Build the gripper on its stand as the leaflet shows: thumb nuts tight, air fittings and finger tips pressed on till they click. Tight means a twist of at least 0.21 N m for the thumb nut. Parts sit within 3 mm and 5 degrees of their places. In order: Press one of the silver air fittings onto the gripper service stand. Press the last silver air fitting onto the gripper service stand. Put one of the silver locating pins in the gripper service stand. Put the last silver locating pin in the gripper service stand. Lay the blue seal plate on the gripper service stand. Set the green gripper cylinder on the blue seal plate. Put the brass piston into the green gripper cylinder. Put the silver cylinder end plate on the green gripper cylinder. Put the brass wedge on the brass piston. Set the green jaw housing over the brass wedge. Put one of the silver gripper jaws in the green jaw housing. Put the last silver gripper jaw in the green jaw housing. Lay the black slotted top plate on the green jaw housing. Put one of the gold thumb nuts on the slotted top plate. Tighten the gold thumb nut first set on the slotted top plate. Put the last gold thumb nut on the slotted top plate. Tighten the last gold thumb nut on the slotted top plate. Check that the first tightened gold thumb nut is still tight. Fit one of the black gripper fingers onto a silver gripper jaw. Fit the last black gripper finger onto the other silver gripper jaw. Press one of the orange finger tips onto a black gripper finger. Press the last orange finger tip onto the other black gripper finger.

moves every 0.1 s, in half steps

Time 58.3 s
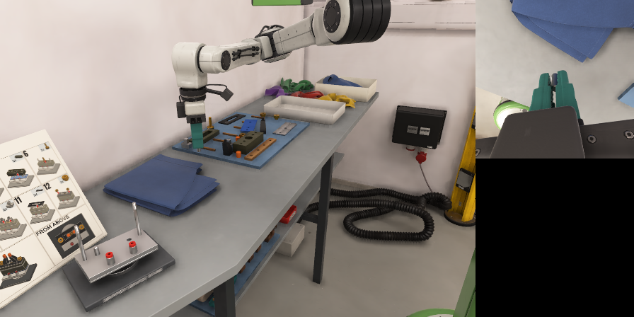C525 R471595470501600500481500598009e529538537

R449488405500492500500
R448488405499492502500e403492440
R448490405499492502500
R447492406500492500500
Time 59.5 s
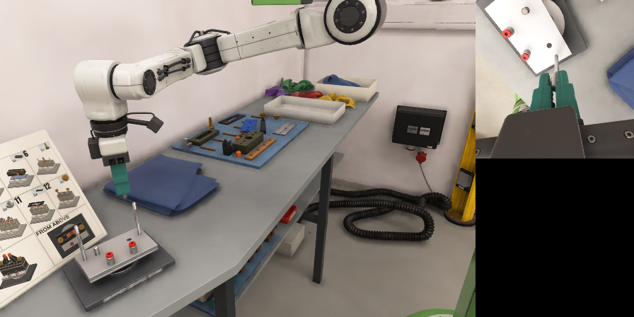C525 R439596412501600500464500593009e482536488

R487562480
R497572497
R499572502e508534494
R502556501
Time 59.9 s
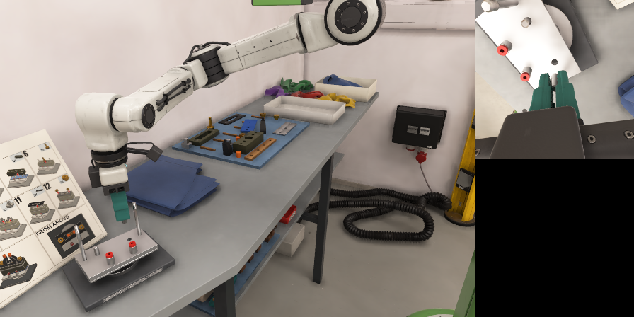C525 R438611411500600500464500593009e482544484

R502536501
R500516500
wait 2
R502500501
hold
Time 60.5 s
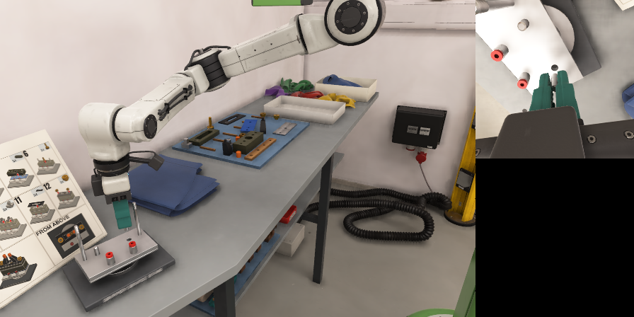C525 R438615411500600500464500593009e483546483

hold
R500508500
R500516500
R502520501
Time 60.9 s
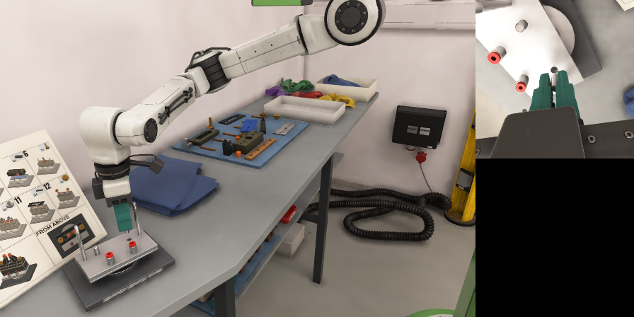C525 R438617411500600500464500593009e483547483

R502520501500498500500
R502516501
R501512498
R500510500
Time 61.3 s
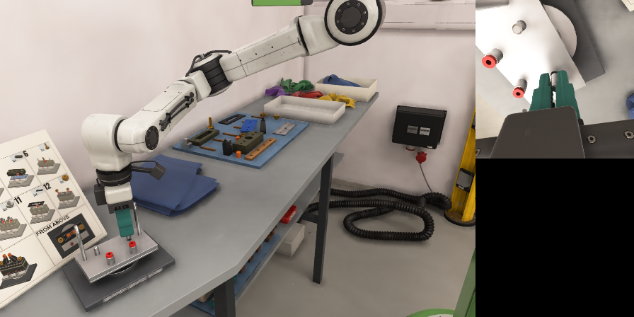C525 R438620411500600500463500593009e484549483

R500512500
R500512500
R502512501
R500512500
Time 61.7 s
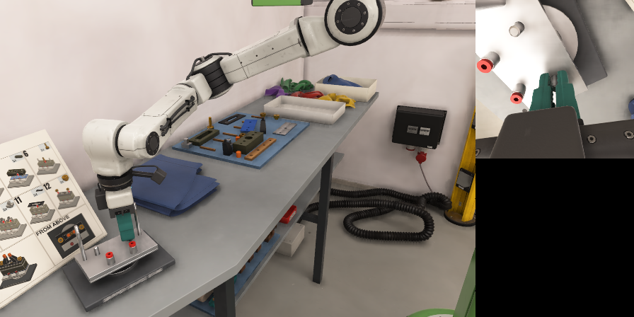C525 R438623411500600500463500593009e484550482

R500510500
hold
hold
R500502500
R500500500500500500515
R500500500500500500510
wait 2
